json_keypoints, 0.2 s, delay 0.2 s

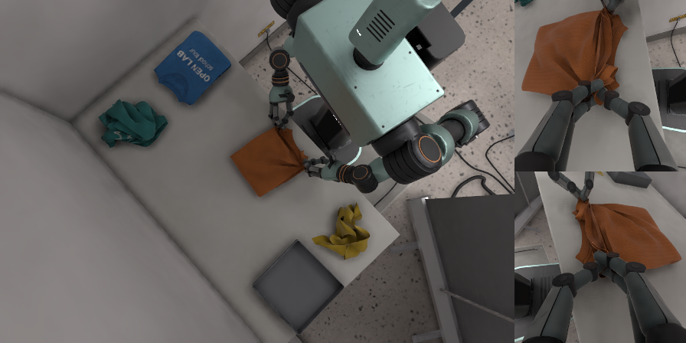R 192 -71 33, 39 73 -56, 91 -21 35, 0, tips 0 0 144, 12 -1 146, -12 6 147. L 191 97 35, 37 -60 -71, -92 -10 -39, 0, tips 0 2 144, 12 -4 147, -12 -3 146. Base. Camera 438 133 1322, -6 -9 -99, -84 54 0
{"right": {"points": [145.3, -159.2, 100.0, 182.9, -68.9, 29.8, 201.1, -73.2, 36.8], "thumb": [0.0, 0.2, 144.0], "index": [11.5, -0.9, 145.8], "middle": [-11.5, 5.5, 146.9]}, "left": {"points": [146.9, 169.0, 120.1, 181.9, 96.4, 30.6, 200.2, 98.4, 38.4], "thumb": [0.0, 2.1, 144.1], "index": [11.5, -3.6, 147.2], "middle": [-11.5, -3.3, 146.2]}, "base": [0.0, 0.0, 0.000]}

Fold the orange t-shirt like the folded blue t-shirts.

{"right": {"points": [147.6, -160.4, 99.6, 185.2, -70.2, 29.3, 203.4, -74.4, 36.4], "thumb": [0.0, 11.2, 137.9], "index": [11.5, -10.3, 140.9], "middle": [-11.5, -5.1, 142.0]}, "left": {"points": [146.9, 168.9, 120.2, 181.9, 96.4, 30.7, 200.2, 98.3, 38.5], "thumb": [0.0, -8.8, 138.1], "index": [11.5, 8.3, 141.1], "middle": [-11.5, 6.9, 141.2]}, "base": [-0.2, 0.0, 0.000]}
